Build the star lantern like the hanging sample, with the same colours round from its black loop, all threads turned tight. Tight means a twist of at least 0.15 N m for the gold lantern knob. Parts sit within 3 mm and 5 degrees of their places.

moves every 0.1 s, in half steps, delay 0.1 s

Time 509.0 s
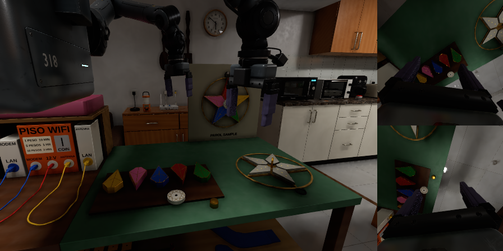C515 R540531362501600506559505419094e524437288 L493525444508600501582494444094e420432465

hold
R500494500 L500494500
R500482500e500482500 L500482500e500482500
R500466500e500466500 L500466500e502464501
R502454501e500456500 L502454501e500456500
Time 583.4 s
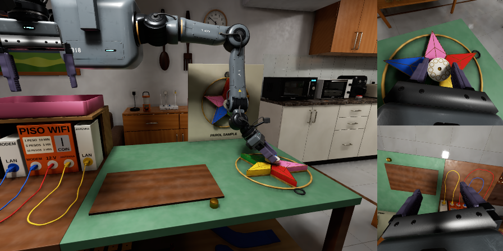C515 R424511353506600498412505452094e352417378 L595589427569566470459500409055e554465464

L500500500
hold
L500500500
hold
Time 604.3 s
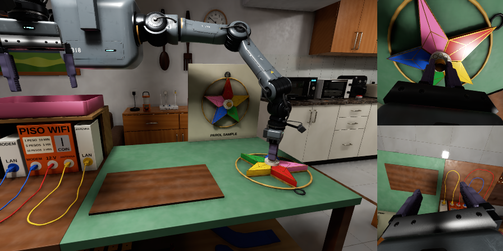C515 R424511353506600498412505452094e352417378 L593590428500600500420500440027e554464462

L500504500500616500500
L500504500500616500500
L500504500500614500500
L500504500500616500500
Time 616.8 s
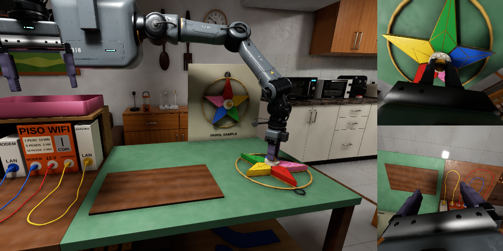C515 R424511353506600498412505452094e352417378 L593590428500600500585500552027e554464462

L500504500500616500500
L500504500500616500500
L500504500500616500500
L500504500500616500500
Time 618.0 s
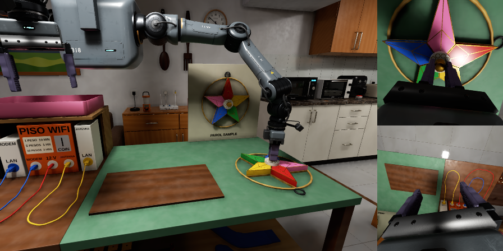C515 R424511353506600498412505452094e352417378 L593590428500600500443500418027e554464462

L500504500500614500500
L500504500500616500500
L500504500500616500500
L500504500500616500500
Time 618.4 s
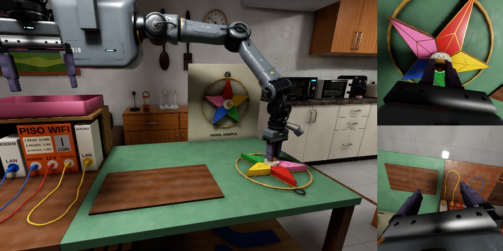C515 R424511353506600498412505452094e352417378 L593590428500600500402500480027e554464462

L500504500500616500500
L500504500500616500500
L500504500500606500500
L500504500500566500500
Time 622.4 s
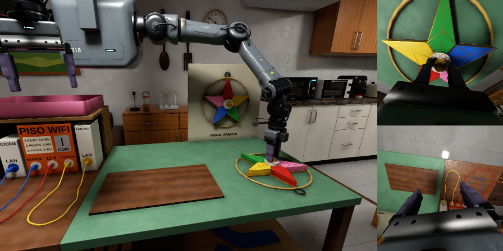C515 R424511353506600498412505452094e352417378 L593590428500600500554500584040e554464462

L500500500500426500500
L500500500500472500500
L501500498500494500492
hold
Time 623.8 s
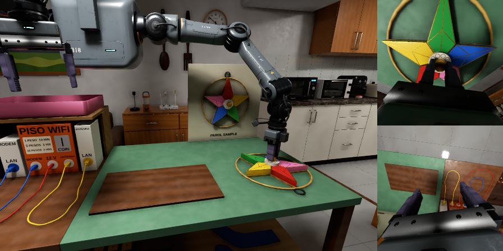C515 R424511353506600498412505452094e352417378 L593590428500600500594500534027e554465462

L500504500499614502500
L500504500499614502500
L500504500500614500500
L500504500500614500500
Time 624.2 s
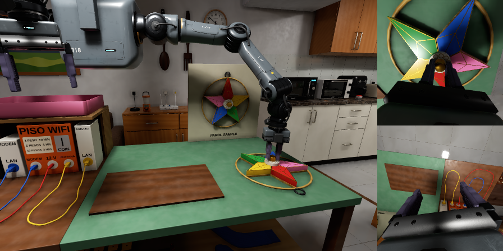C515 R424511353506600498412505452094e352417378 L593590428500600500592500460027e554465462

L500504500500614500500
L500504500500614500500
L500504500500614500500
L500504500500614500500
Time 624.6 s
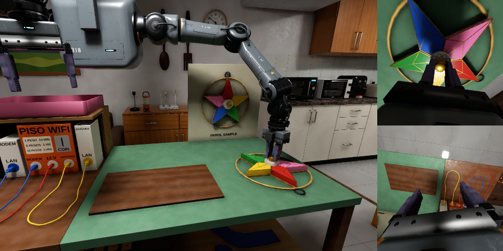C515 R424511353506600498412505452094e352417378 L593590428500600500529500404027e554465462

L500504500500614500500
L500504500500614500500
L500504500500614500500
L500504500500614500500
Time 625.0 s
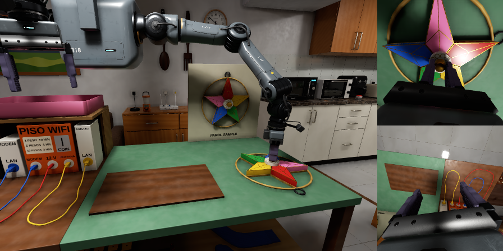C515 R424511353506600498412505452094e352417378 L593590428500600500446500416027e554465462

L500504500500614500500
L500504500500614500500
L500504500500614500500
L500506500500614500500
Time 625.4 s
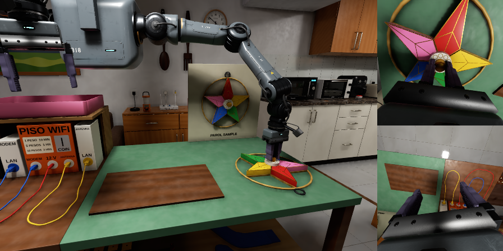C515 R424511353506600498412505452094e352417378 L593590428500600500401500487027e554465462

L500506500500616500500
L499508502500616500500
L498508501500606500500
L498506501500568500500
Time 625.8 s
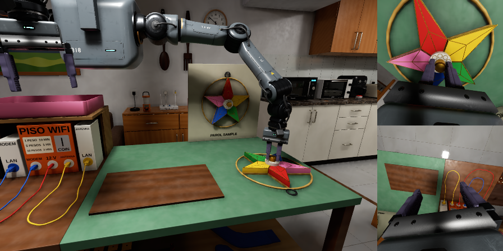C515 R424511353506600498412505452094e352417378 L593591428500600500424500565028e554465462

hold
hold
hold
L500500500
hold
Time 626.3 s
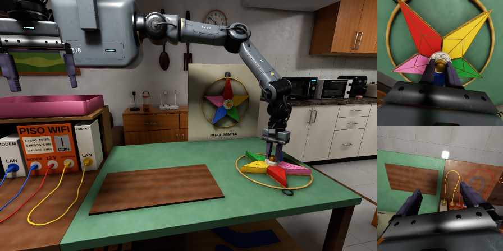C515 R424511353506600498412505452094e352417378 L593591428500600500431500573027e554465462

hold
hold
L500500500500500500533
hold
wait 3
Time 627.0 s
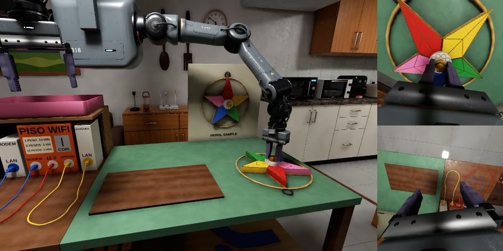C515 R424511353506600498412504452094e352417378 L593591428500600500432500573041e554465462

hold
hold
hold
L498492499
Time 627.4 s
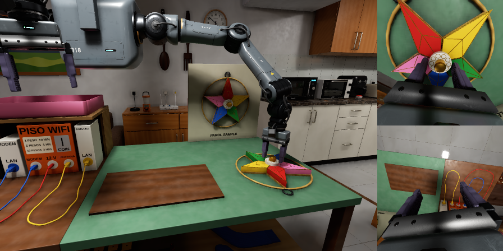C515 R424511353506600498412504452094e352417378 L593591428500600500432500573060e554465462

L498472499
L495450503499496496500
L484432506495488488500
L466424509492478479500
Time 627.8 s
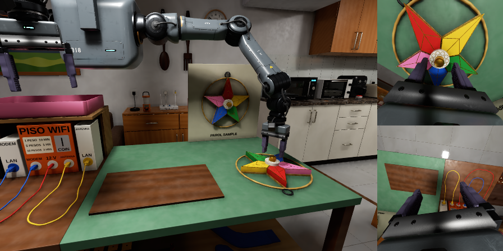C515 R424511353506600498412505452094e352417378 L590579429507600498427507568060e554452463

L447424516487464467500
L434426518480456461500
L429426521474456461500
L432428518471460462500e476438531
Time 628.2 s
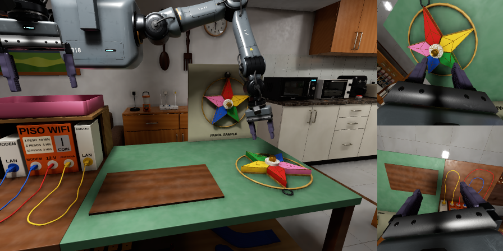C515 R424511353506600498412505452094e352417378 L578564432534594491417535543060e549428467

L439436515474464467500e482460524
L450448512476472474500
L464462508480480482500
L476474505487486488500
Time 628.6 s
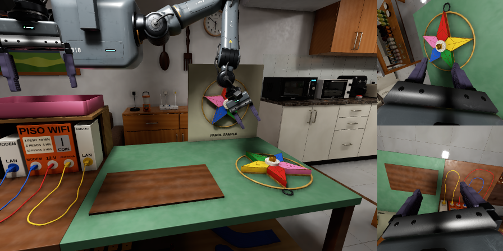C515 R424511353506600498412505452094e352417378 L567552435555582485420557516060e546421471

L489488503494494492500
hold
hold
hold
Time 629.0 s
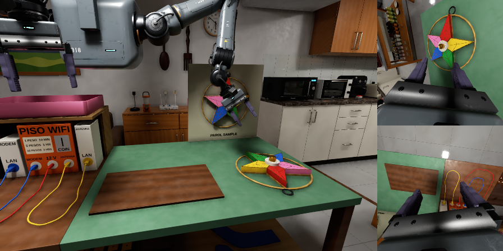C515 R424511353506600498412505452094e352417378 L566550435559580484421560512060e546421471

hold
hold
hold
hold
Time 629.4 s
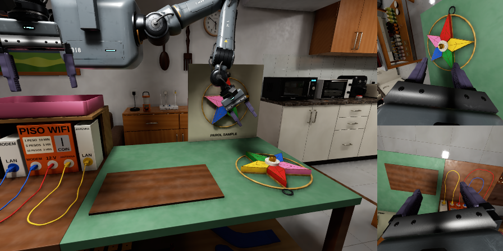C515 R424511353506600498412504452094e352417378 L566550435558580484421560513060e546421471

hold
hold
hold
hold
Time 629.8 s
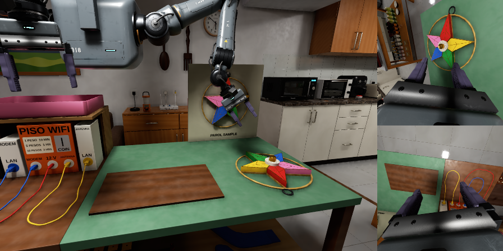C515 R424511353506600498412504452094e352417378 L566550435558580484421560513060e546421471

done
